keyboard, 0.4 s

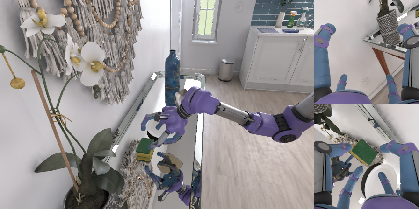R -26 553 610, -62 77 15, 24 1 97, 111, tips 0 -65 179, 61 0 179, 0 65 179, -27 0 171. L -61 560 -86, -73 7 68, 62 -35 70, 195, tips 0 110 179, 110 0 179, 0 -110 179, -110 0 179. Camera 1466, -2 54 84, 100 3 0

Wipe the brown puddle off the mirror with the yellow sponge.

R> a10 f12 w2 x1 ring 12 0 -7
